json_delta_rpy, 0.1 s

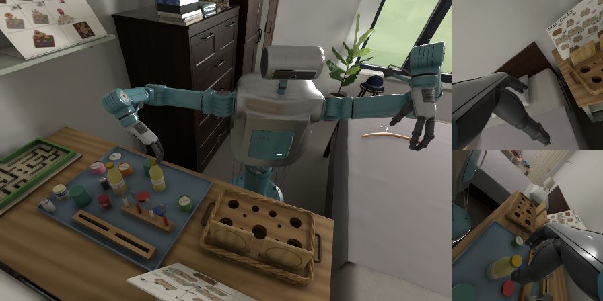R 372 -495 202, 0 0 -100, 53 85 0, 64, tips 15 7 125, 21 86 126, 4 86 125. L 431 321 394, 0 0 -100, -100 0 0, 96, tips 15 12 123, 21 -106 124, 4 -106 125. Base. Camera 986 -222 778, -75 1 -66, -3 100 4

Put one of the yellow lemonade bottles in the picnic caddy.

{"right": {"position": {"x": -0.9, "y": -0.3, "z": -10.1}}}
